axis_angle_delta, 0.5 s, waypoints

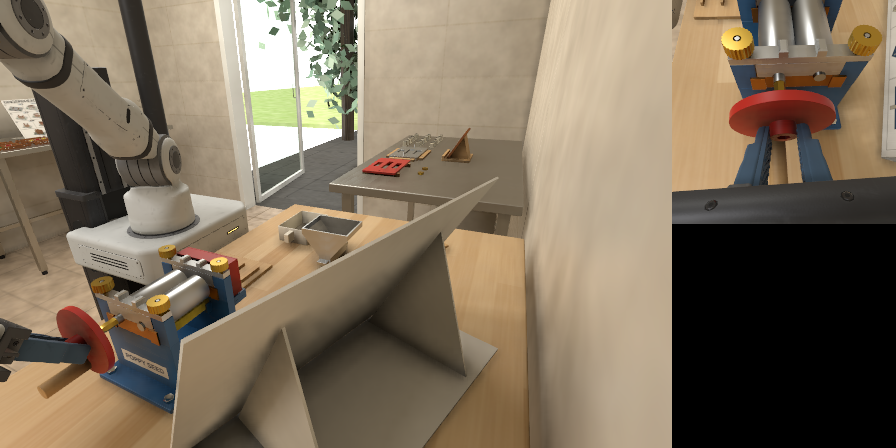R 366 -396 956, 8 70 -71, 100 -2 9, 22. Base. Camera 786 -554 1245, -39 83 -39, 91 41 -2

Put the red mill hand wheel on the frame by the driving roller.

position: -0.1 1.2 0.0; rotation: 0.72 -0.05 0.70 0.7; gripper: 0.0
